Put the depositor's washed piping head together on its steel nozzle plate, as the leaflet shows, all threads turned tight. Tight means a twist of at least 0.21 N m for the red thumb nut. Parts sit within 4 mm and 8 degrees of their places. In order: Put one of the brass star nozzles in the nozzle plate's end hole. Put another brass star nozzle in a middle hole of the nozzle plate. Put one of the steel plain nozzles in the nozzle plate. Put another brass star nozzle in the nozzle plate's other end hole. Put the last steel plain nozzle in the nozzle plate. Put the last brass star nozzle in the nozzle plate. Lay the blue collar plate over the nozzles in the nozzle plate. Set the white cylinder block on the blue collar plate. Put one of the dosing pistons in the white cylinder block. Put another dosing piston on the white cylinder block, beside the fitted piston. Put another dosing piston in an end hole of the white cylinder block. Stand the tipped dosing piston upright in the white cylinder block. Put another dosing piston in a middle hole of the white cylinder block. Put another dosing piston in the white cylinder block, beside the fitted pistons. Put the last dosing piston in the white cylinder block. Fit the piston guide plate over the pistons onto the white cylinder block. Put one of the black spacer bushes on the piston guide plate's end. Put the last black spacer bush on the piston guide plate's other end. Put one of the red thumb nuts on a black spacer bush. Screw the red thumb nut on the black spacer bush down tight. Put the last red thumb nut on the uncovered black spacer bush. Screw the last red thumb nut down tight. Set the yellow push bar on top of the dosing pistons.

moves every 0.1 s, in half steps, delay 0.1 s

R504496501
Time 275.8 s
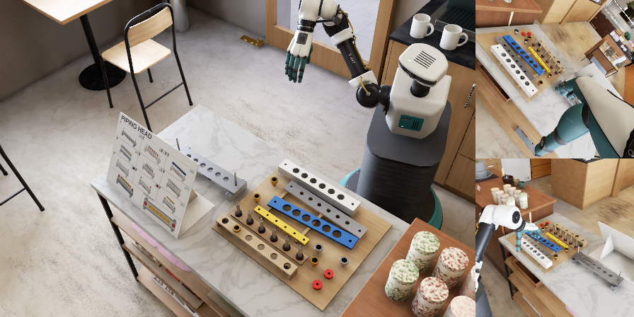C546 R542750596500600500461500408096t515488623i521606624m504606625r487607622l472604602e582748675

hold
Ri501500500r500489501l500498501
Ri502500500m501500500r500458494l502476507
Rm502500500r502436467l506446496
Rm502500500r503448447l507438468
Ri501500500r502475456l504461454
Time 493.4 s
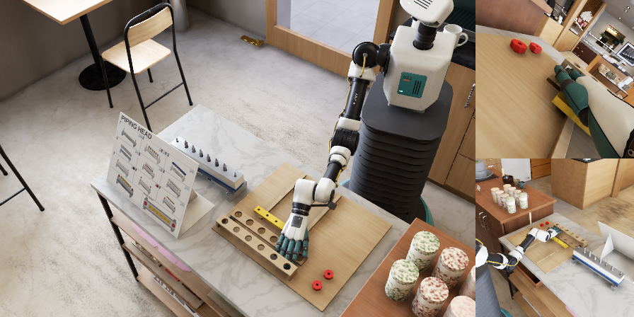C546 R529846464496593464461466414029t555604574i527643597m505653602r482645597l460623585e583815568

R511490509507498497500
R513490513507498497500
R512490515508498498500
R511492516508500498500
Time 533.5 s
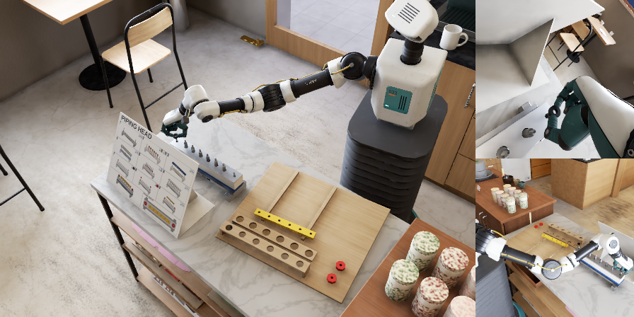C546 R418808576500600498402500518008t518530607i518561608m507545565r490543558l479541552e514784601

R505502504
R505506504499498502500
R504508502499500502500
R504512502
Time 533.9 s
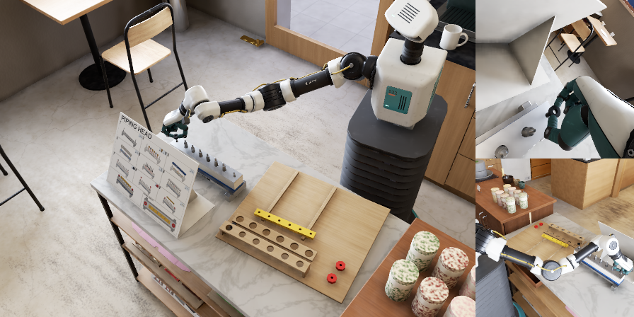C546 R418809576500600498401500517008t518530607i518561608m507545565r490543558l479541552e515785603

R504510500
hold
R504498502
Rt500500499i501496498
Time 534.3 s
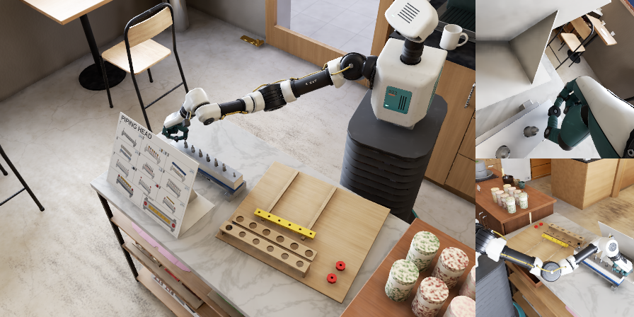C546 R418811576500600498402500517008t518530606i518561608m507545565r490543558l479541552e515786604

Ri501497498m500499501r500499501l500499501
R504498500m500499502r500499502
R504504500l500499502
R504510500t500501500i500498499l500500501
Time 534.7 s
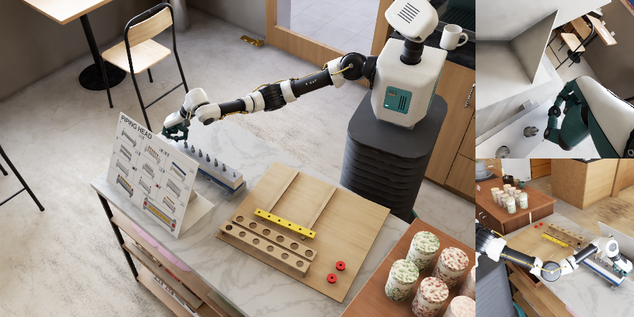C546 R418812576500600498402500517008t518529606i518561607m507544567r490542559l479540553e515786604

R504510500t500500501i500499500m500500499r500500499l500501500
R504506500t500499500i500501500
Rt500496501i500503500l500500499
Rt500494501i500505500
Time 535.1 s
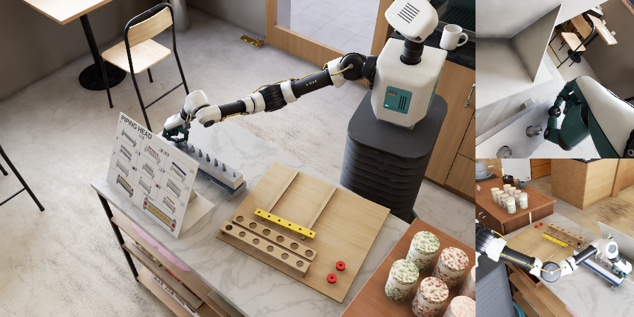C546 R418814576500600498402500517009t518529606i518563608m507544566r490542559l478541554e515787604

Rt499495500i499508500m500500504r500500502l501499502
R504496502t499498499i499505500m500500506r500498503l501498503
R504492502t499499499i499504500m500500506r500497504
R511468496m499500504r500498503l500499503
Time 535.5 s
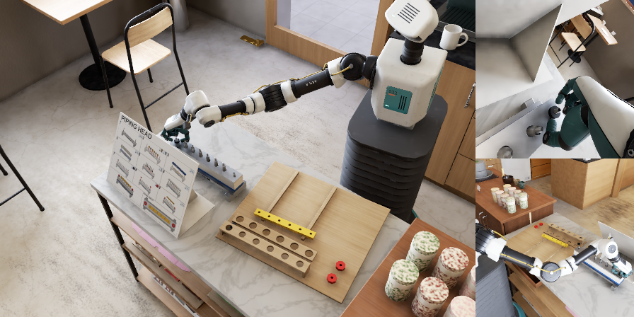C546 R418814576500600498402500517018t517524606i517570608m507544570r490540561l479539555e516787604

R522440486500502500500r500500502
R547436467500504500500m500500502r500500502
R567448448500504500500m500500501r500500502l500500502
R581468435500506500500r500500502
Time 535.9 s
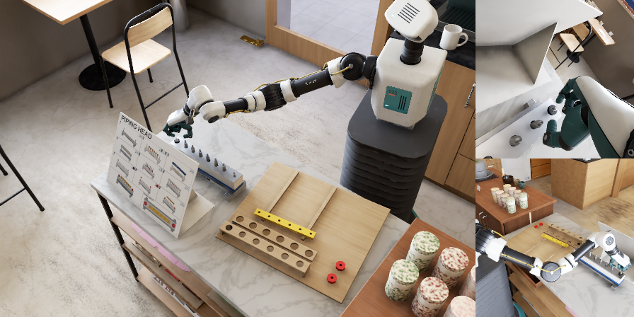C546 R424805571499600498402500519019t517523606i517571608m506544574r491539564l479539558e515786604

R582480429501506498500r500501501
R582490420501506498500
R577492415501508498500r500501501
R573496413501508498500
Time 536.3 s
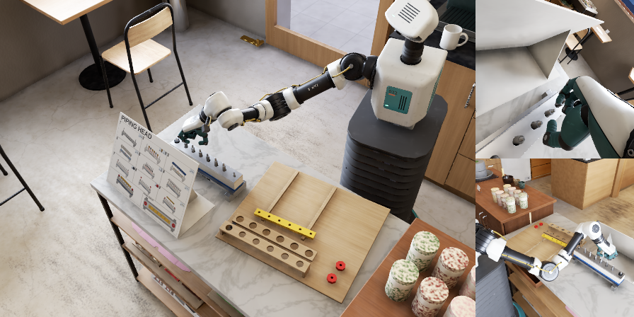C546 R440801556499600498403499523019t517523606i517571608m506544574r491540565l479539559e518792598

R570500412501506498500
R566510410501506498500
R563520408501506498500
R555530409502506501500
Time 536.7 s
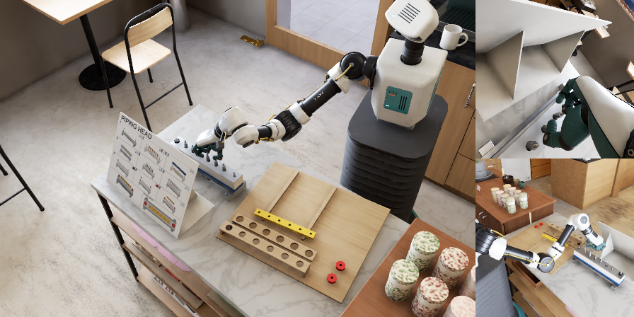C546 R454803537500600498404500529019t517523606i517571608m506544574r491540566l479539559e526799577

R551536409502506501500
R547540407500506500500
R543542407500508500500
R538542409500508500500
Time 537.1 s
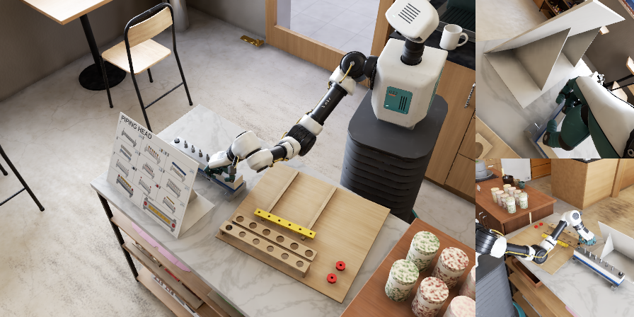C546 R464811518500600499406500533019t517523606i517571608m506544574r491540566l479539559e538802559

R536542404500506500500
R531540404500506500500
R527540408
R520542427499504502500
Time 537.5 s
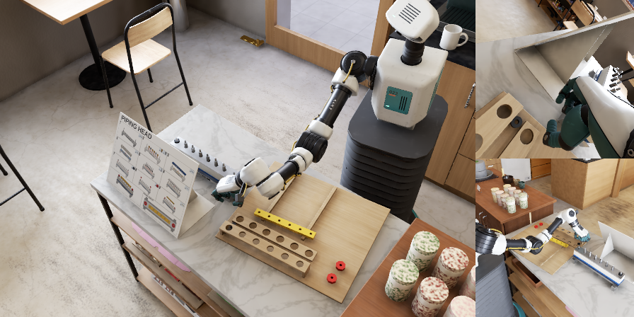C546 R471821498500600500407500538019t517523606i517571608m506544574r491540566l479539559e547797545

R514540453
R508522479
R505506494
hold
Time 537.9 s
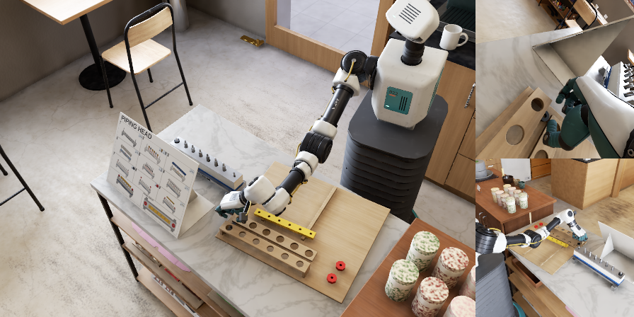C546 R473828489500600500408500539019t517523606i517571608m506544574r491540566l479539559e550791539

R501496503500500500500
hold
hold
R504502502500506500500
R503508504500510500500
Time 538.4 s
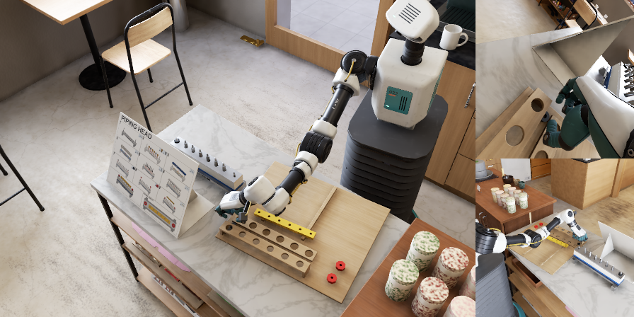C546 R473828489500600500408500539019t517523606i517571608m506544574r491540566l479539559e550791539

R504516502500510500500
R504524502500508500500
R504530502
R503530504500502500500
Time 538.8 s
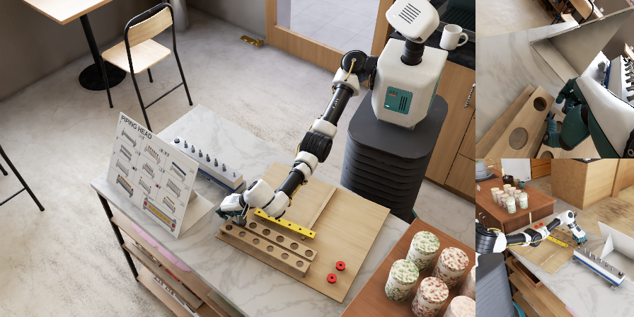C546 R473832489500600500411500545019t517523606i517571608m506544574r491540566l479539559e550789538

R504524502
R502514501t501505500i501495500
R502508501
R504504502i501495500
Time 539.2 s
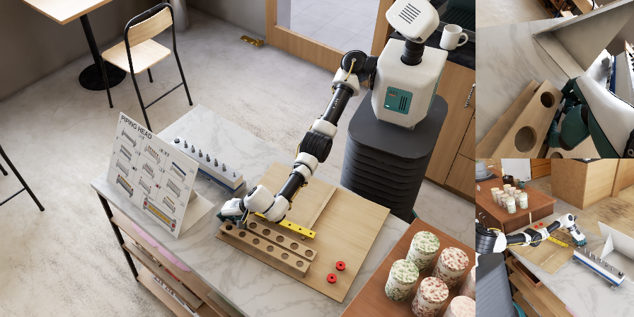C546 R473838489500600500411500546018t517524606i517570608m506544574r491540566l479539559e550789538

Ri500495500
Rt500501500i500495500
R504500502t500501500
Rt500503500i500496501
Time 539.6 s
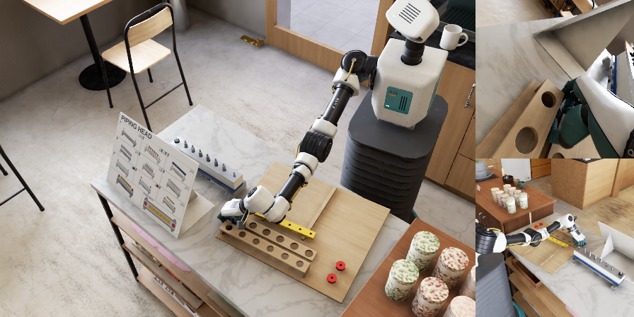C546 R473838489500600500411500546010t517528606i518563607m506544574r491540566l479539559e550789538

Rt500499500i500500501
Rt500502499i500498499m500500499r499500499l500500499
Rt500503498i500497498m500500497r500500497l501500497
Rt501504499
